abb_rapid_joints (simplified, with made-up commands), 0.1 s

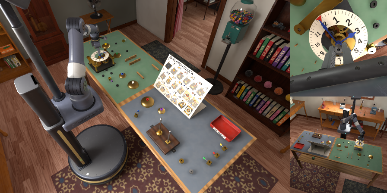R joints -50 50 66 0 63 69, 412 424 152, 0 0 -100, -32 -95 0, 19. Torso joints 577. Base. Camera -60 -873 1099, 39 51 -77, 79 -61 -1
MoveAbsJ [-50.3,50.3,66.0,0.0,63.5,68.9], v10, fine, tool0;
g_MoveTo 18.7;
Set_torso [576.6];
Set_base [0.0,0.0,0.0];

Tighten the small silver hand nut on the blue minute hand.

MoveAbsJ [-50.2,50.1,66.3,-0.1,63.0,97.1], v20, fine, tool0;
g_MoveTo 9.5;
Set_base [0.0,0.1,0.0];
